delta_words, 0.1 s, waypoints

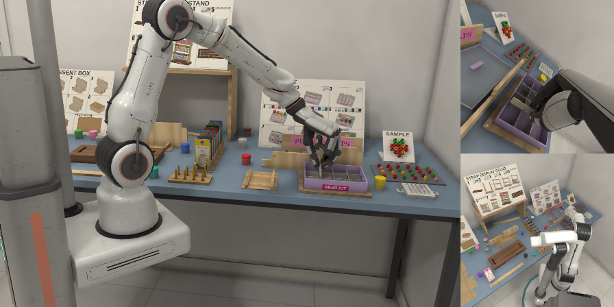R 297 467 1240, 5 100 -1, 99 -5 -15, 0, tips 21 56 176, 33 75 178, 9 75 178, -14 60 80, -31 60 72. Base. Camera 543, 0 34 94, 100 -1 0

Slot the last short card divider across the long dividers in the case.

R right 1 down 10t501508497i499495498m500496498r500500500l501500500 B501500500
